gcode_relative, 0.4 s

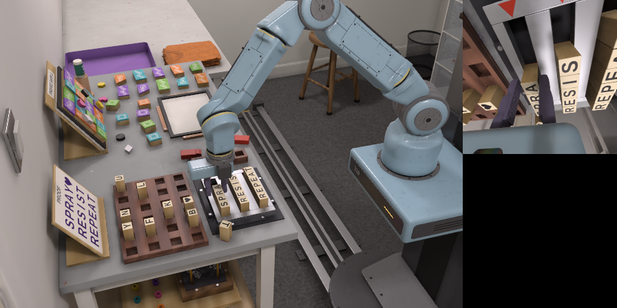R 596 29 30, 0 1 -100, -100 -3 0, 28. Base. Camera 779 939 794, -18 -79 -58, -97 25 -3

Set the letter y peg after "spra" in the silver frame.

G91 G1 X-1.0 Y0.0 Z13.9
